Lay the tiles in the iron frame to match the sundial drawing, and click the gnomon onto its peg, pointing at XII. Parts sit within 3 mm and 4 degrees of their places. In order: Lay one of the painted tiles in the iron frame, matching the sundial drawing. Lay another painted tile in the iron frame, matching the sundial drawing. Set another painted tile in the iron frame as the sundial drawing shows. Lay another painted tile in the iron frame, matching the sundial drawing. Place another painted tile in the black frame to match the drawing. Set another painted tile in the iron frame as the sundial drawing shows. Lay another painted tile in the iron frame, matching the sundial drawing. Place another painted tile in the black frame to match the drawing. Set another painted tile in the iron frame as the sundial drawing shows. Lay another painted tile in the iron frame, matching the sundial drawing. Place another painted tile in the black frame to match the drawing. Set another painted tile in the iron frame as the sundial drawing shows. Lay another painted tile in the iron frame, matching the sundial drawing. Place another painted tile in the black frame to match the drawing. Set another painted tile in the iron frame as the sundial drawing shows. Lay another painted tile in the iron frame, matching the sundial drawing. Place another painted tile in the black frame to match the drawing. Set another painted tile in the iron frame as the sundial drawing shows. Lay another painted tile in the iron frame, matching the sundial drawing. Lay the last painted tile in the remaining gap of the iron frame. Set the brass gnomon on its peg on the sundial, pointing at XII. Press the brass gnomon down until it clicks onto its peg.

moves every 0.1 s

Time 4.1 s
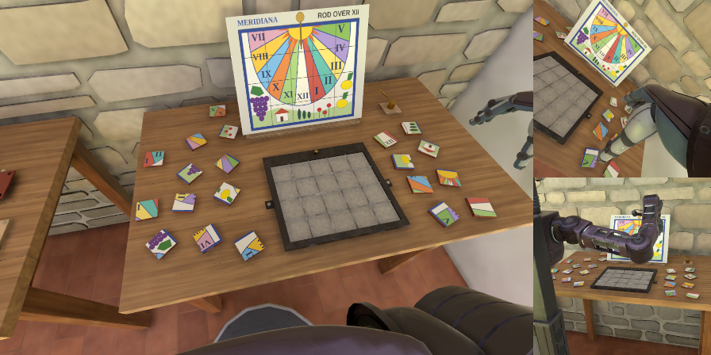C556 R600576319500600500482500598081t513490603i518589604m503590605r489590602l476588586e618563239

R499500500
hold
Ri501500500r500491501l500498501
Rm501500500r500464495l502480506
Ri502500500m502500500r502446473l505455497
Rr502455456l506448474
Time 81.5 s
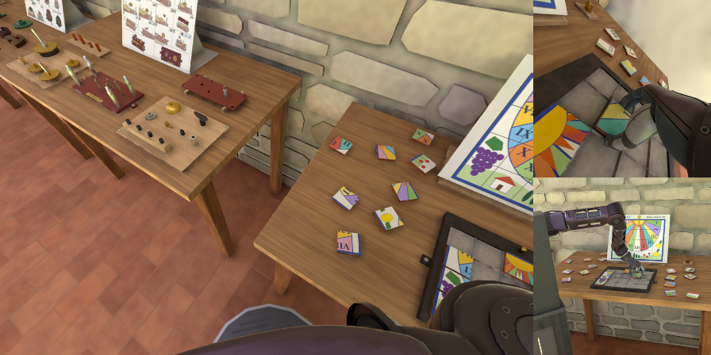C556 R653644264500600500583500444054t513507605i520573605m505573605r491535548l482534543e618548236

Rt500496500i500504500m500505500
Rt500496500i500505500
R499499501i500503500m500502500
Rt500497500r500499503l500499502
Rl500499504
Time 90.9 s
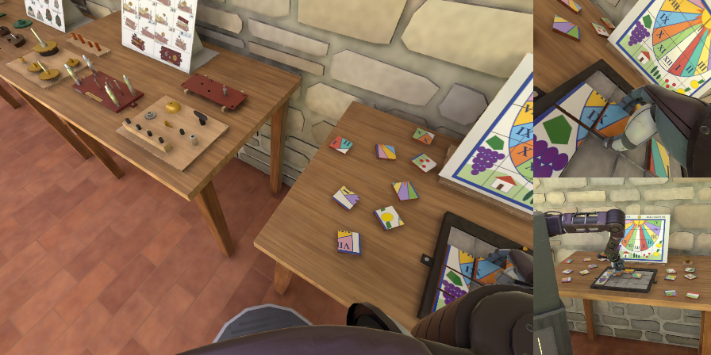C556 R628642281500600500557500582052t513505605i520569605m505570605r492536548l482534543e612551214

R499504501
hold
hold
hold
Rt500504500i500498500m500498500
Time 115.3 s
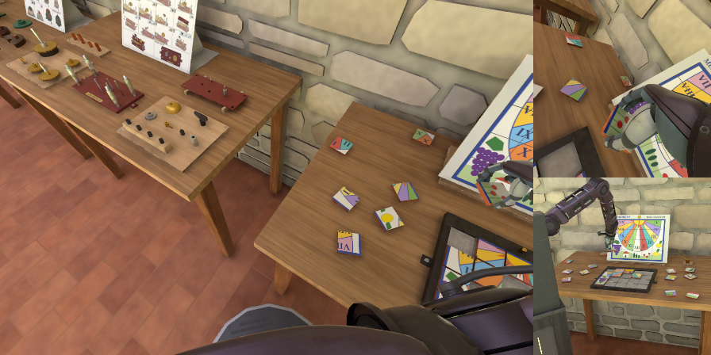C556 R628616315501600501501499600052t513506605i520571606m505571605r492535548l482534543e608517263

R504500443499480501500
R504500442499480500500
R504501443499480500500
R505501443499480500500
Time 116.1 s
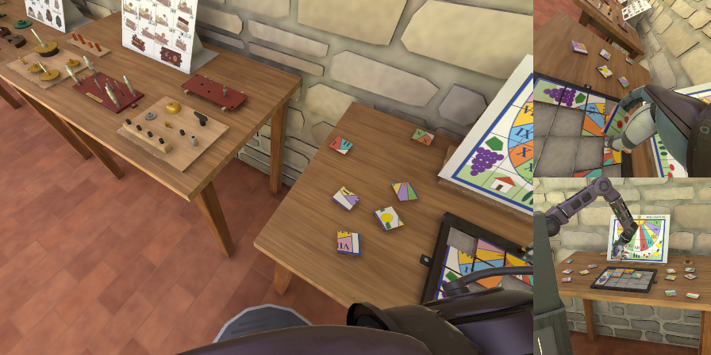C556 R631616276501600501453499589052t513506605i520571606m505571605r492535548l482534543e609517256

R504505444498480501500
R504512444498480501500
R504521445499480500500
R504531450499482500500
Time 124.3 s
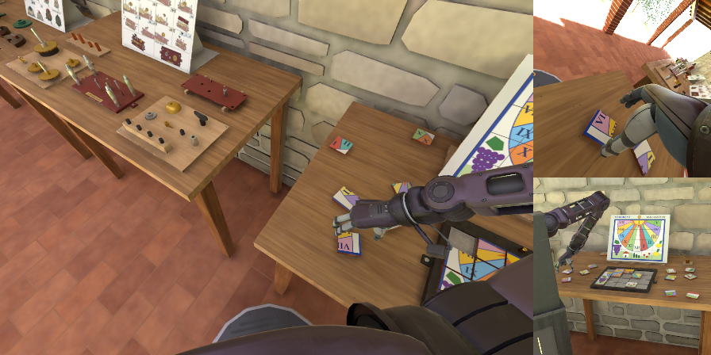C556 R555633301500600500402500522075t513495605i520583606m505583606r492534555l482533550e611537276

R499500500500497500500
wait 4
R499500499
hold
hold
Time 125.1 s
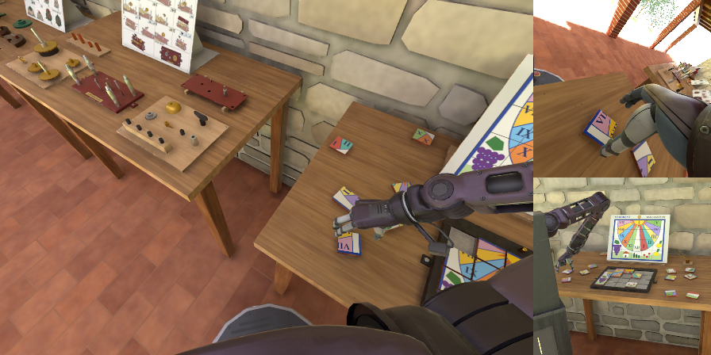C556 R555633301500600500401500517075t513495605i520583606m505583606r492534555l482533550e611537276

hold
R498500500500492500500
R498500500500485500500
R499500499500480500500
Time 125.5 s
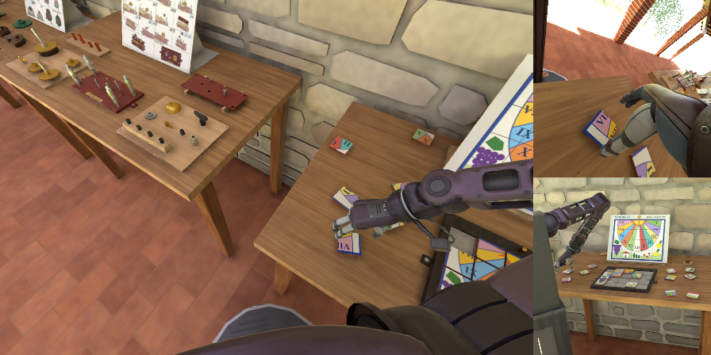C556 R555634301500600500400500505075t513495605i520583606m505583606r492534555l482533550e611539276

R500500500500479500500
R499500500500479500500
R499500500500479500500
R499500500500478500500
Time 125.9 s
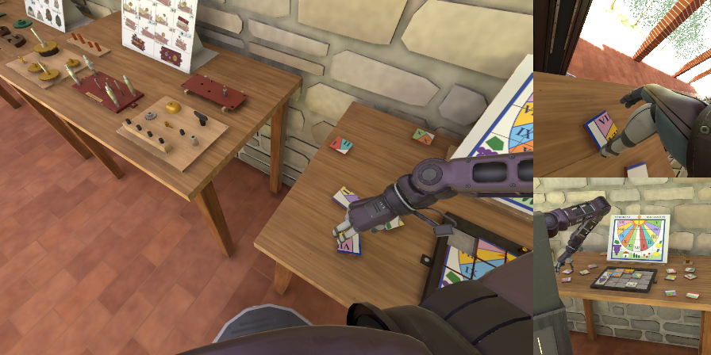C556 R555634301499600500403500477075t513495605i520583606m505583606r492534555l482533550e612543277

R498500500500478500500
R498500500500479500500
R498500500500479500500
R499500500500479500500
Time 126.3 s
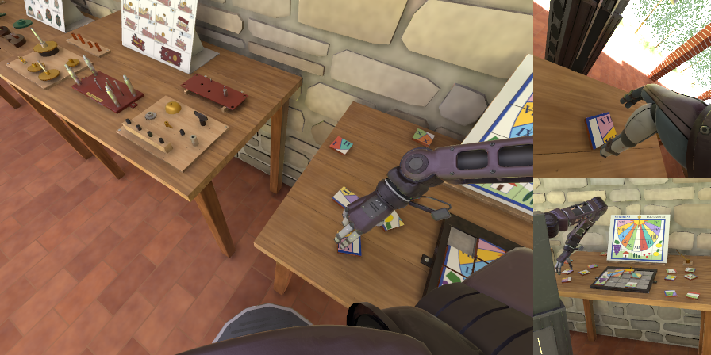C556 R555634301499600500413499450075t513495605i520583606m505583606r492534555l482533550e609544283

R499500499500479500500
R500499500500480499500
R499499499500479499500e486494519
R499499500500479500500
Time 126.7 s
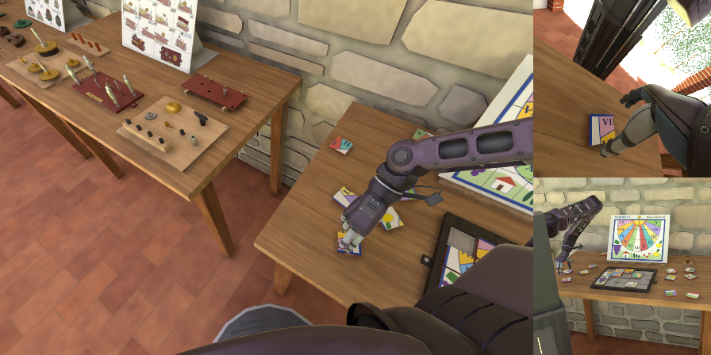C556 R555634301500600500428500431075t513495605i520583606m505583606r492534555l482533550e604542290

R499500500500479500500
R499500500500479500500
R499500499500479500500
R499500499500479500500
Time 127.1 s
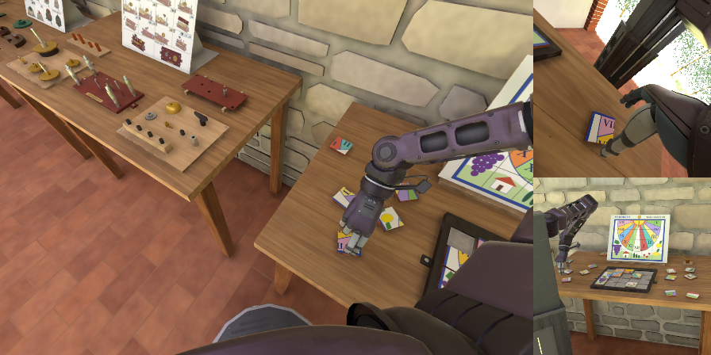C556 R555634301499600500453500412075t513495605i520583606m505583606r492534555l482533550e599542296

R500501499500479500500e483494516
R499504500500481500500
R499506500500484499500e477493519
R499509499500487500500e472493521
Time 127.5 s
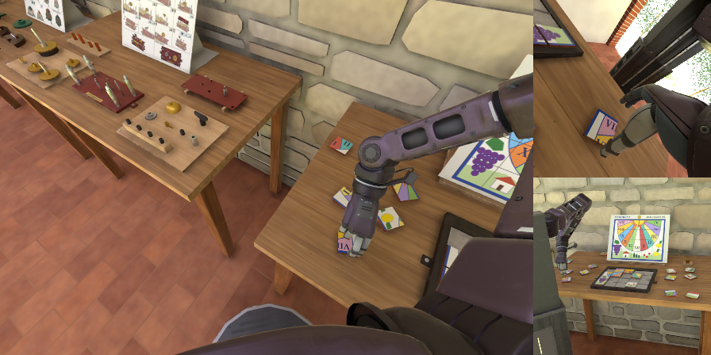C556 R555636301500600500475500403075t513495605i520583606m505583606r492534555l482533550e592540302

R500510499500490500500e469489521
R499508499500494500500e472490517
R499506500e479493512
hold
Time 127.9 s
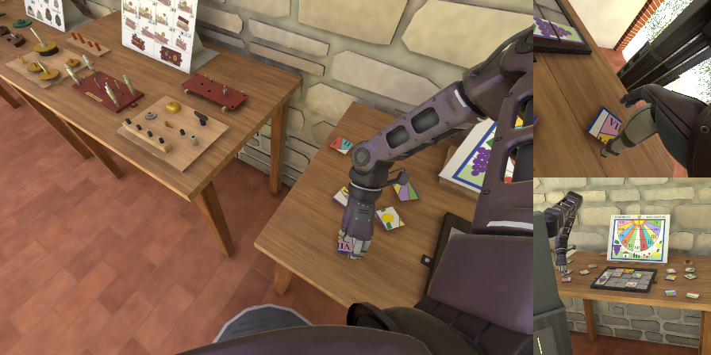C556 R555639301500600500482499402075t513495605i520583606m505583606r492534555l482533550e582536309

R500501499
hold
hold
hold
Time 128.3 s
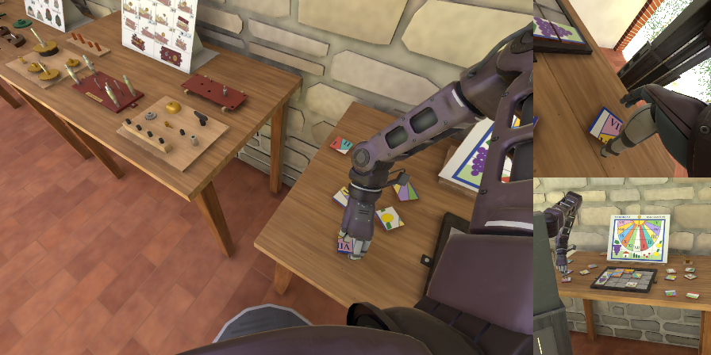C556 R555639301500600499482499402075t513495605i520583606m505583606r492534555l482533550e581536310

R499504498t500504500i500496500m500496500e471492513
R500505499e465490515
R500504501t500504500
Rt500503500i500497500m500496500
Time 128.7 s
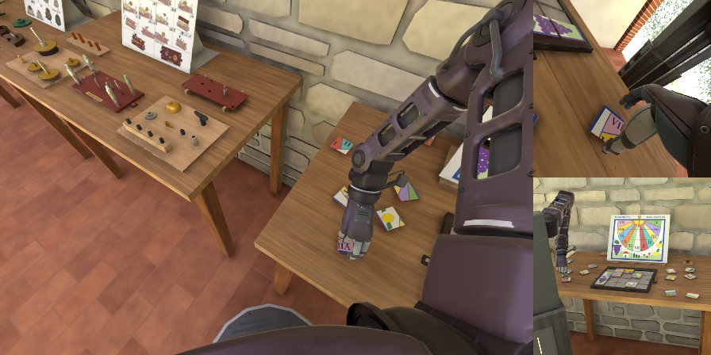C556 R556640301500600500482499402067t513499605i520579606m505580606r492534555l482533550e572533314

Rt500504500i500497500m500496500
Ri500497500m500496500
R499499499t500503500i500497500m500496500
Rt500503500i500497500m500495500
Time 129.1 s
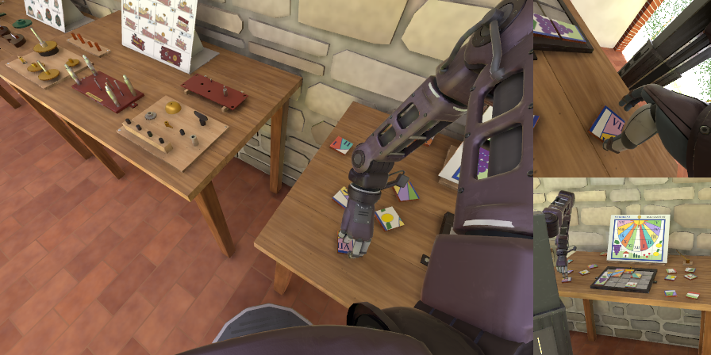C556 R555640301500600499482499402059t513503605i520575606m505575606r492534555l482533550e572534314

Rt500503500i500497500m500495500
R499499499t500503500i500497500m500495500
Rt500503500i500496500m500495500
R499499499t500503500m500495500
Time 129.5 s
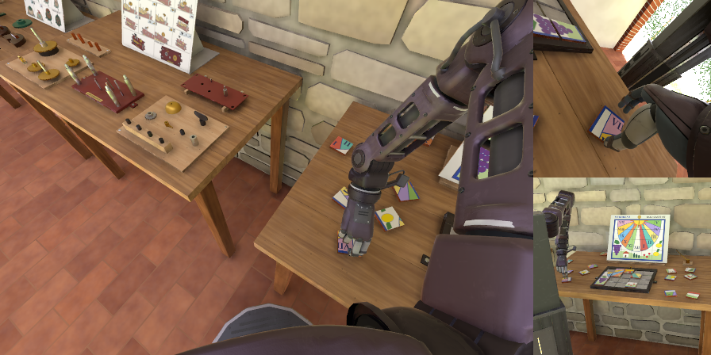C556 R555640301500600499482499402052t513506605i520572606m505569606r492534555l482533550e572533314

Rt500503500i500496500m500494500
Rt500504500i500496500m500494500
Ri500496500m500494500
Rt500504500i500495500m500494500
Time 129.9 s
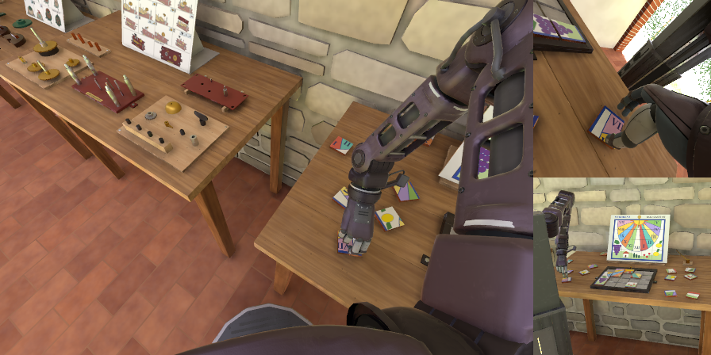C556 R555640301500600499482499402041t513510605i520567606m505561606r492534555l482533550e572533314

Rt500504500i500495500m500494500
Rt500504500i500494500m500494500
Rt500505500i500494500m500494500
Rt500505500i500494500m500494500
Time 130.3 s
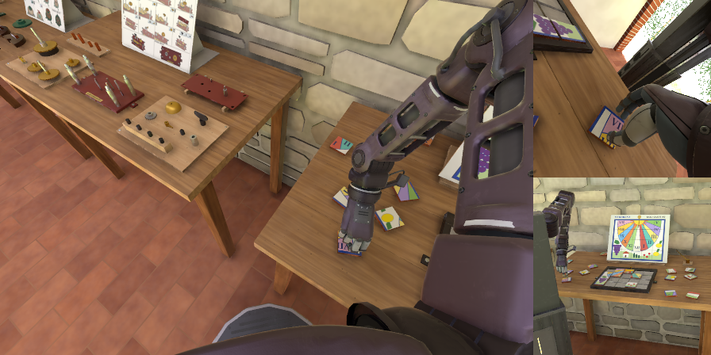C556 R555640301500600499482499402031t513514605i520561606m505555606r492534555l482533550e572533314

Rt500505500i500494500m500494500
Rt500505500i500493500m500494500
Rt500506500i500494500m500494500
Rt500506500i500493500m500494500
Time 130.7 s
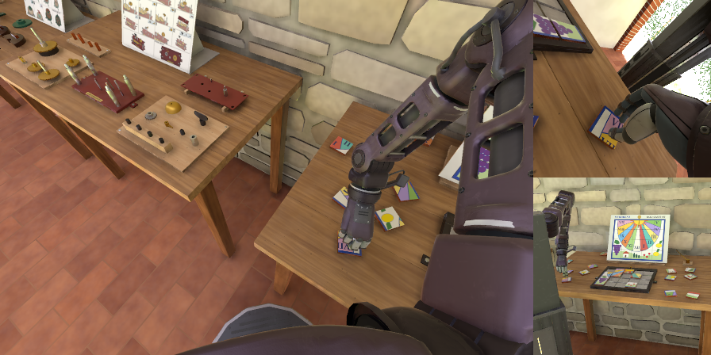C556 R555640301500600499482499402016t513521605i520552606m505547606r492534555l482533550e572533314

Rt500506499i500493499m500494499
Rt500506499i500493499
Rt500506500i500494500
Ri500495500
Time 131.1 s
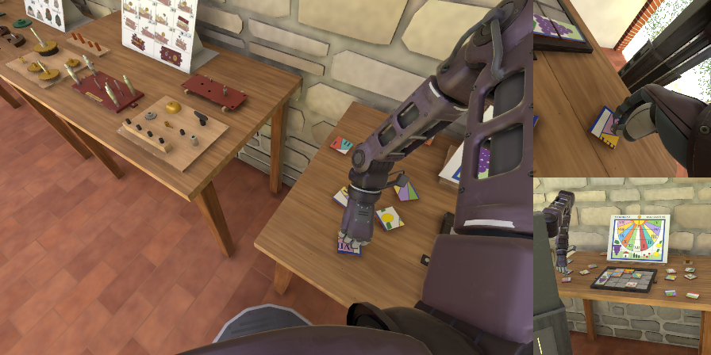C556 R555640301500600499482499402004t513527604i520545605m505542605r492534555l482533550e572533314

Rt500501500i500499500m500503500
Rt500487500i500520501m500517500
Rt500475500i501527501m500528501
Rt500469500i500535500m500532501
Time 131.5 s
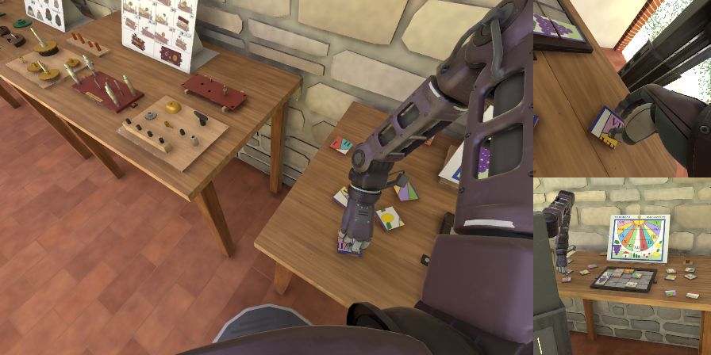C556 R555640301500600499482499402026t513519605i521558607m505556606r492534555l482533550e572533314

Ri499525498m500524500
Rm500516499
hold
hold
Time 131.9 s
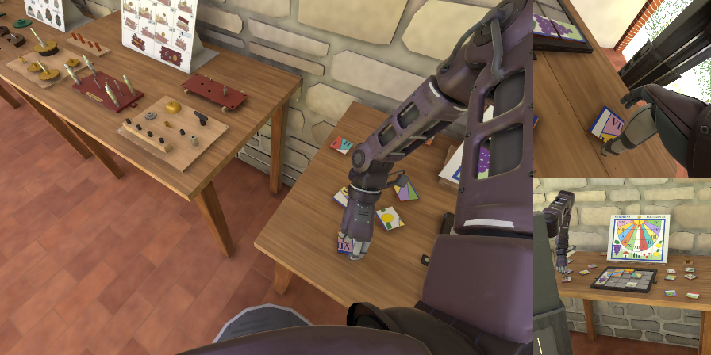C556 R555640301500600499482499402074t513496605i520583605m505582605r492534555l482533550e572533314

hold
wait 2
R499495499500502500500
R499491499500505500500e510495494
R499487499501510500500e518492489
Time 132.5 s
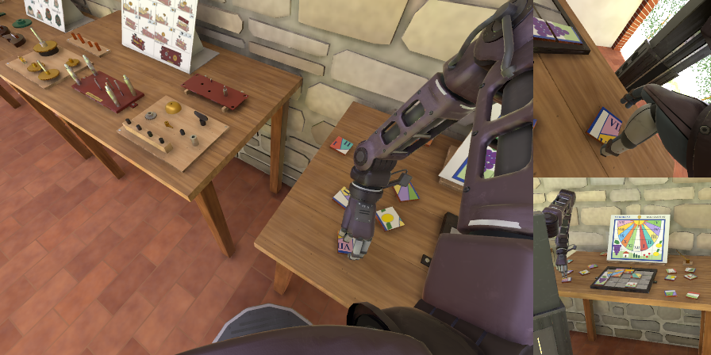C556 R555638301500600499478499402074t513496605i520583605m505583605r492534555l482533550e573532313

R500487499501514500500e525493485
R500488499500518499500e532498481
R499491499500520499500e535503479
R499494500500522500500e537508477
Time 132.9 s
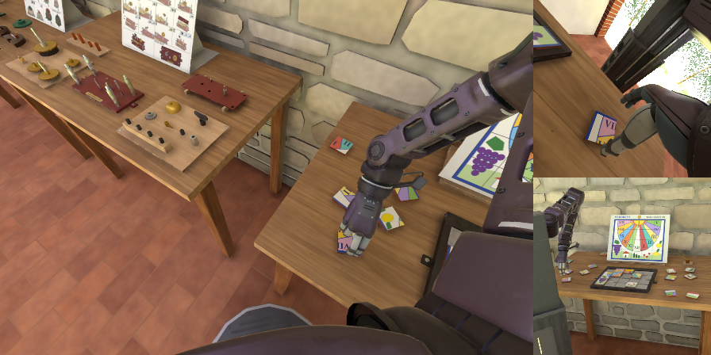C556 R555634301500600500456500410074t513496605i520583605m505583605r492534555l482533550e584531306

R499497500500522500500e534509477
R499499499500522500500e531511477
R499500499500521500500
R499500499500522500500
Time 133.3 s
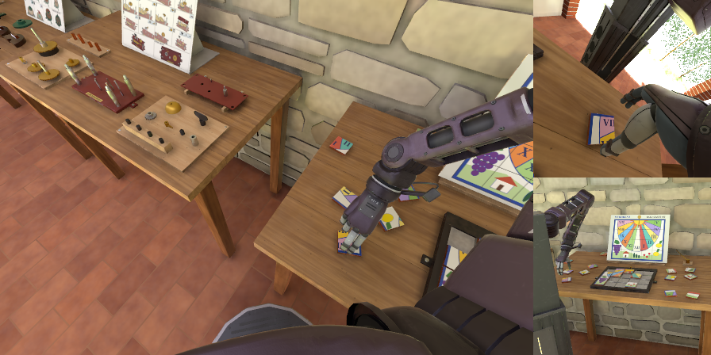C556 R555634301500600500432500427074t513496605i520583605m505583605r492534555l482533550e595534298

R499500499500522500500e521507480
R499500499500522500500
R500499500500522500500e521508476
R506500500500522500500
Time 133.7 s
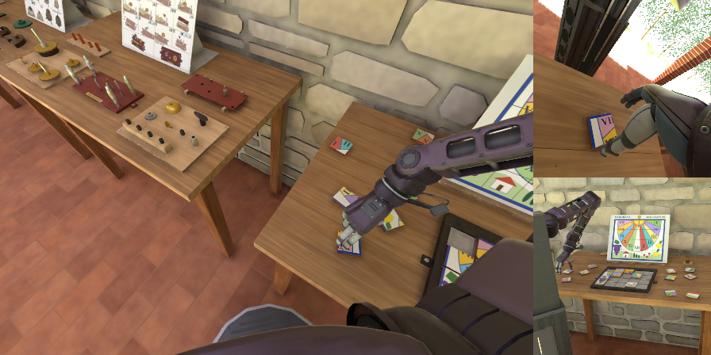C556 R555633301500600500414500450074t513496605i520583605m505583605r492534555l482533550e602536291

R513500501500522500500e524509467
R525499502501521499500e527511458
R535499503500521499500e525509456
R545500504500521500500e517502463
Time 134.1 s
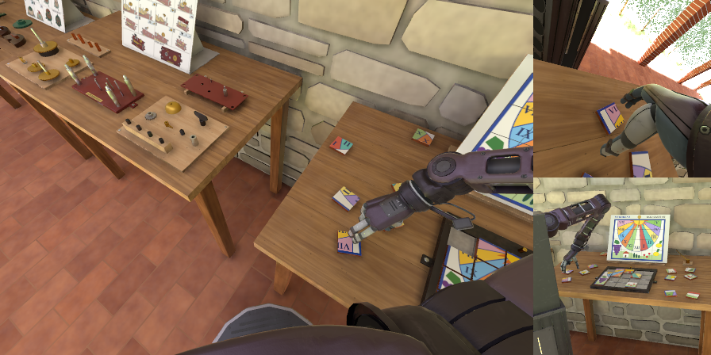C556 R566633302500600500403500476074t513496605i520583605m505583605r492534555l482533550e611540276

R551500506500522500500e510495472
R554500509500522499500e508497475
R556500512500522499500e508503476
R553500518500522499500e507510481
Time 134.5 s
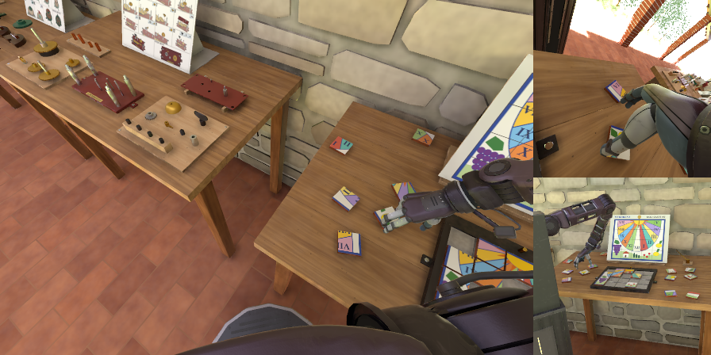C556 R586634306499600500400499505074t513496605i520583605m505583605r492534555l482533550e615540265

R545500524500521499500e505513488
R518500533500521499500
R489500538500522499500
R464499536500522499500
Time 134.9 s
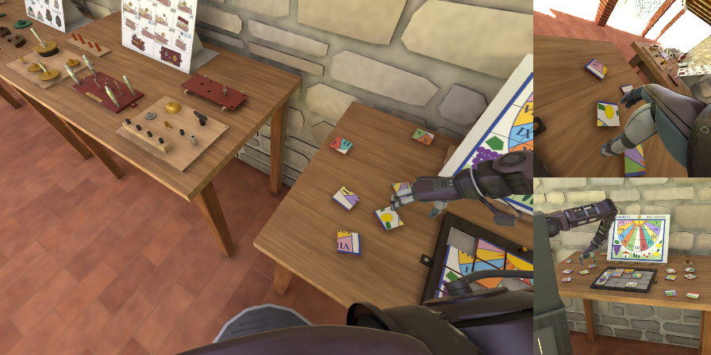C556 R591634318500600499406500533074t513496605i520583605m505583605r492534555l482533550e616546263

R453499530500522499500
R449500524500521499500
R448500521501520500500
R452502518501519500500
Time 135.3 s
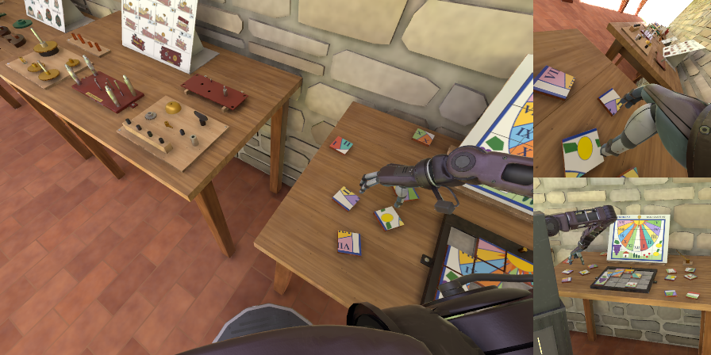C556 R573634327501600499418501557074t513496605i520583605m505583605r492534555l482533550e616553265

R456505516501518500500
R464508514501515500500
R473509511502511500500
R483508506501507500500
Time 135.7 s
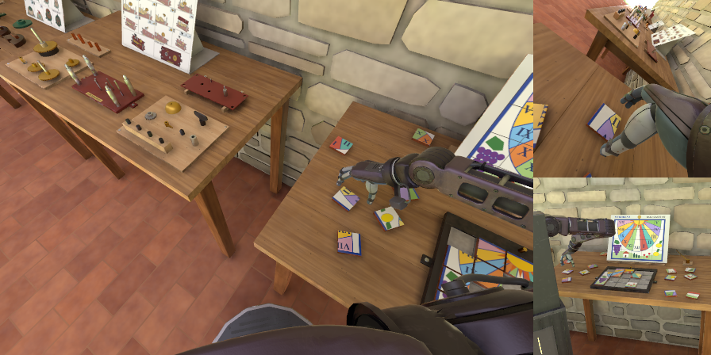C556 R561637332500600499429501571074t513496605i520583605m505583605r492534555l482533550e614570265

R490506503
R495503501500502500500
R498502500
hold
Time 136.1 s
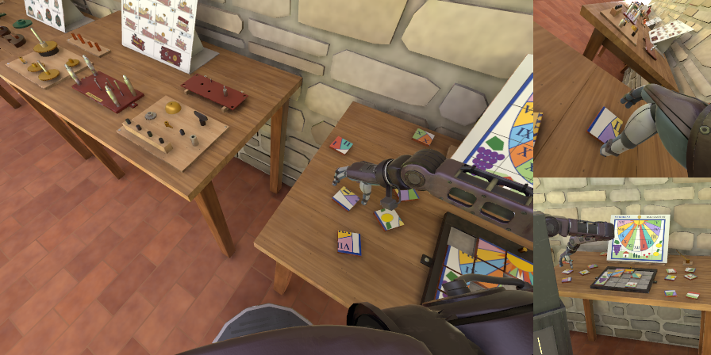C556 R559638332500600499431500573074t513496605i520583605m505583605r492534555l482533550e613574266

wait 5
R499500500
hold
hold
R499509500501499500500t500504500i500495500m500496500
R500517500t500505500i500494500m500495500
R500521499i500494500m500495500
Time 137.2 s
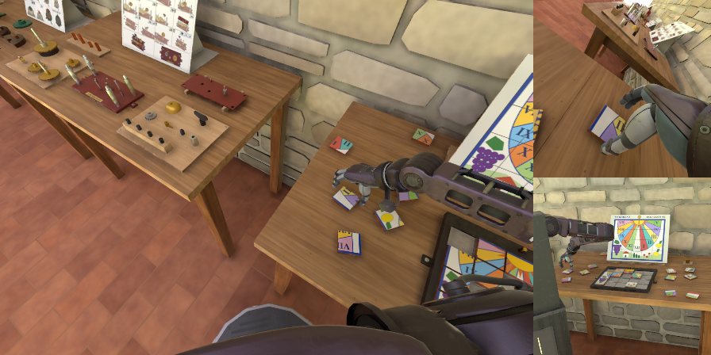C556 R559642333500600500431500572068t513499605i520579605m505580605r492534555l482533550e613577265

R500517500t500504500i500494500m500495500
R499512500501500501500t500505500i500494500m500495500
R499507500i500494500m500495500
R499504499500500500500t500505500i500494500m500495500
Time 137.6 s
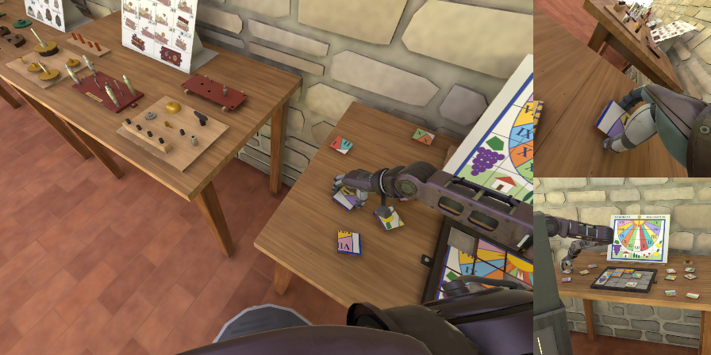C556 R560647332499600501430499572057t513504605i520572605m505574605r492534555l482533550e612580265

R499502500t500504500i500499500m500495500
Rt499500500m500495500
Rt500501500i500499500m500499500
Rt500506500i500496500m500498500
Rt500512500i500494500m500496499r500500498l500500498
Rt500514499i500493500m500495499
Rr500500498l501500498
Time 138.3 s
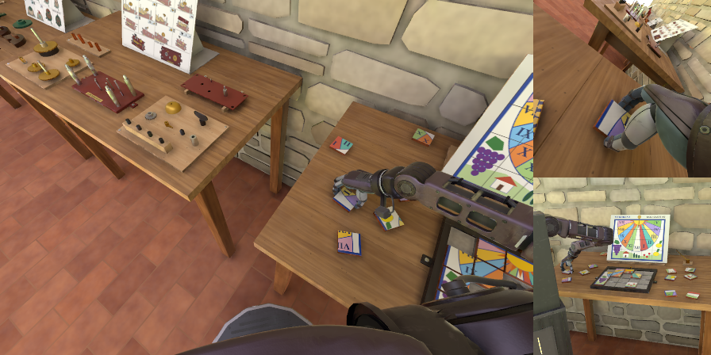C556 R560647333499600501431499572052t513506605i520570605m505571605r492534554l482533548e611581265

Ri499493500m500494499r500500498l501501498
Rr500500498
Rr500500498l500500498
R499495499t501511500r500500498l500500498
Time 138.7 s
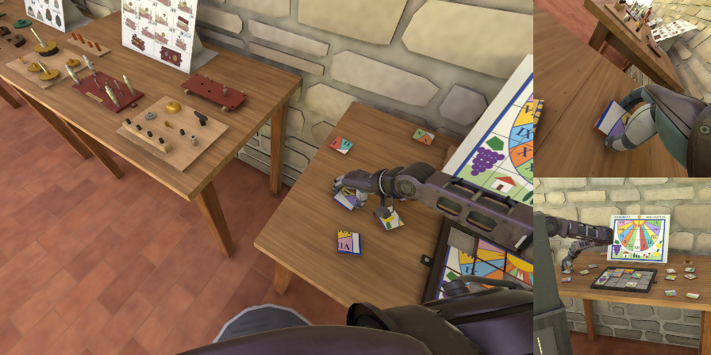C556 R560647333499600501431499572052t513506604i520570605m505571605r492534551l482534546e611581265

R499487499i500494500m500495500r500500498
R500478499500499500500t501510500r500500498l500500498
R501472497500496500500t501510500i500495500m500496500r500500498
R504471492500492499500t501509500m500496499l500501499
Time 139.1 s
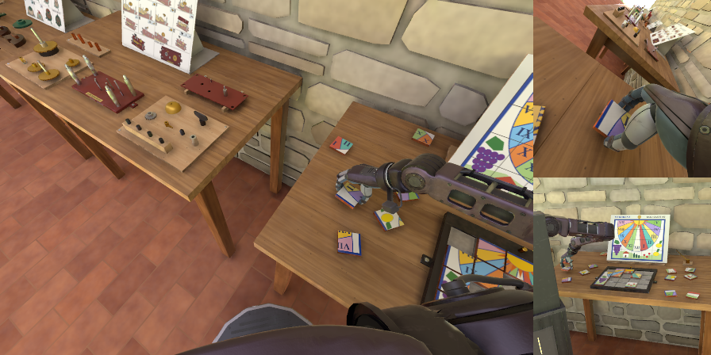C556 R560639332499600501428499570052t513506605i520570605m505570606r492534549l482534544e613575265

R507475488499488499500r499501499l500501499
R510484484499484499500
R512492481499481500500
R513497479500480500500
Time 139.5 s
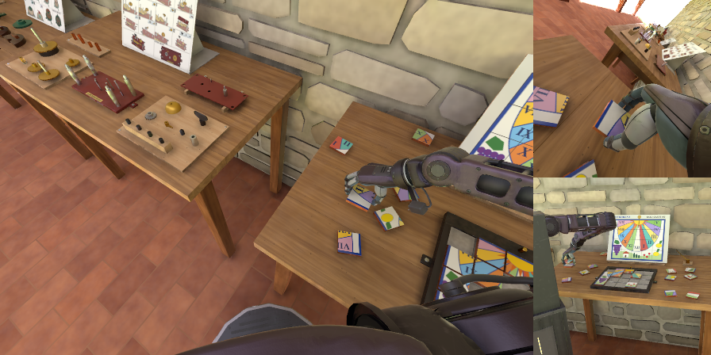C556 R564634325500600500415500553052t513506605i520570605m505570605r491535548l482535543e616561265

R514499479500479500500t500509500
R513500479500478500500r500501500
R514500479500478500500m500497500
R513499479500478501500i500496500
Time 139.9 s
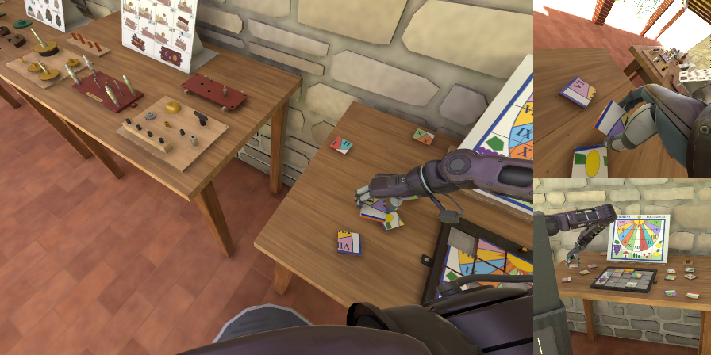C556 R570634317500600501404500527052t513505605i520570605m505570605r491536548l482535543e616552265

R514499479500478500500
R513499479499478500500
R514500479499478500500
R514500479500478500500
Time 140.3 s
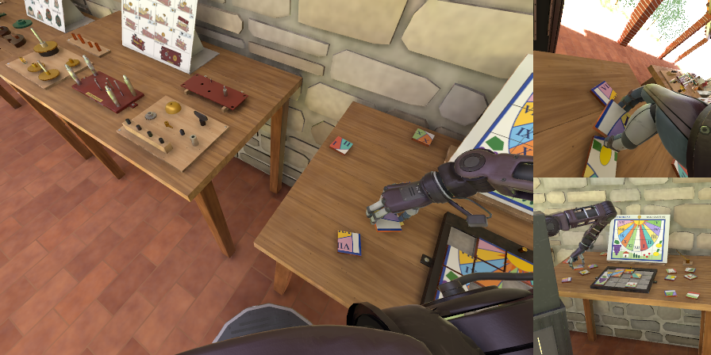C556 R575634309500600500400500499052t513506605i520570606m505571606r491536548l482535543e616548265

R514500478500478500500
R514500478500479499500
R514499479500479499500
R514499479499478500500
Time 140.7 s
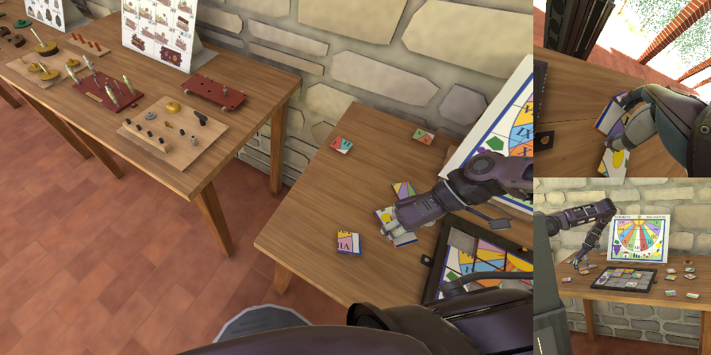C556 R581634301500600501404500471052t513506605i520570606m505571606r491536548l482535543e616545265

R514499479499478500500
R514500479499478500500
R513500479500479499500
R513500478500479499500
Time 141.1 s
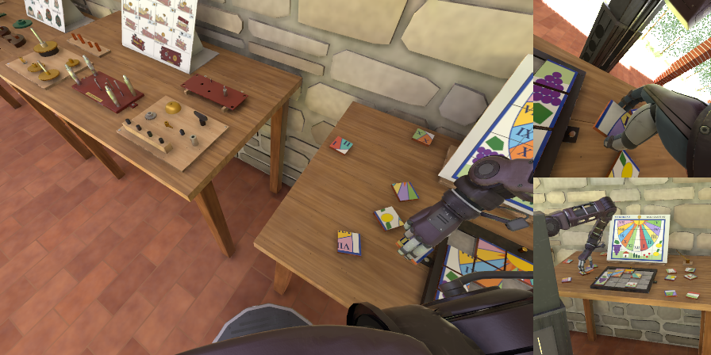C556 R586634293500600500417500445052t513506605i520570606m505571606r491536548l482535543e616543265

R513499478500479500500
R514499478500478500500e498491502
R514499479500478500500t502508499i499495499l500500501e497490504
R514499479499478499500
